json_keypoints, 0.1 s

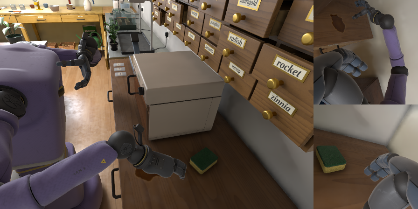R 551 -549 92, 26 19 -95, 76 -65 8, 83, tips 17 -11 104, 26 92 107, 7 92 107. L 311 -191 289, -80 -60 2, -46 64 61, 83, tips 17 11 104, 26 -92 107, 7 -92 107. Camera 384 -832 599, 31 73 -61, 93 -37 3
{"right": {"points": [519.8, -571.1, 205.2, 512.2, -515.8, 87.2, 590.2, -582.0, 95.8], "thumb": [16.7, -10.9, 104.2], "index": [26.3, 91.8, 106.6], "middle": [7.2, 91.8, 106.6]}, "left": {"points": [406.9, -119.0, 286.6, 287.0, -157.5, 320.8, 334.2, -223.5, 257.9], "thumb": [16.8, 10.8, 104.2], "index": [26.3, -91.8, 106.6], "middle": [7.2, -91.8, 106.6]}}

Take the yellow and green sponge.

{"right": {"points": [545.1, -590.7, 188.6, 551.6, -526.2, 75.3, 616.6, -605.5, 80.4], "index": [26.3, 91.7, 106.6], "middle": [7.2, 91.7, 106.6]}, "left": {"points": [407.1, -118.8, 286.0, 287.2, -157.3, 320.3, 334.2, -223.2, 257.3]}}
